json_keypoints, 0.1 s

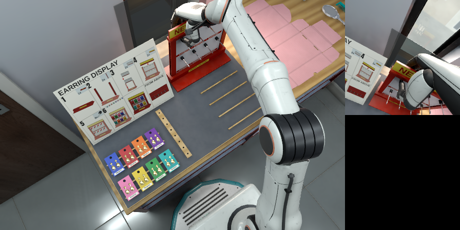R 759 -188 274, 0 12 -99, 100 -5 0, 39, tips 24 49 154, 30 110 178, 6 110 178, -18 110 172, -40 134 153. Base. Camera 259 200 1096, 30 -20 -93, -56 -83 0
{"arm": {"points": [758.3, -202.4, 393.5, 729.3, -186.4, 274.5, 788.2, -189.2, 274.4], "thumb": [24.2, 49.4, 154.0], "index": [29.9, 109.5, 178.0], "middle": [6.1, 109.9, 178.3], "ring": [-17.5, 110.0, 172.5], "little": [-39.6, 133.7, 152.5]}, "base": [0.0, 0.0, 0.000]}

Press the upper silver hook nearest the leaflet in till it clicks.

{"arm": {"points": [758.5, -202.1, 392.5, 731.9, -186.4, 273.4, 786.2, -188.9, 273.3], "thumb": [24.2, 49.2, 154.4], "index": [29.9, 100.5, 178.0], "middle": [6.1, 100.9, 178.3], "ring": [-17.5, 100.0, 172.5], "little": [-39.6, 133.8, 152.5]}, "base": [0.1, -0.1, 0.000]}
